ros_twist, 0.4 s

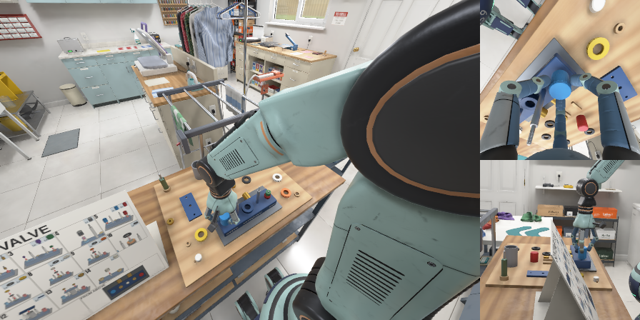R 296 65 104, 0 0 -100, 96 27 0, 38, tips 0 -26 146, 23 13 146, -23 15 146. Base. Camera 43 165 634, 60 -39 -69, -55 -84 0

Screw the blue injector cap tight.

twist: {linear: {x: 0.000, y: 0.000, z: 0.000}, angular: {x: 0.00, y: 0.00, z: 1.68}}
gripper: {position: 0.033}
thumb: {thumb_x: 0.000, thumb_y: 0.002, thumb_z: -0.002}
index: {index_x: -0.008, index_y: -0.002, index_z: -0.002}
middle: {middle_x: 0.008, middle_y: -0.006, middle_z: -0.002}
cmd_vel: {linear: {x: 0.000, y: 0.000}, angular: {z: 0.000}}
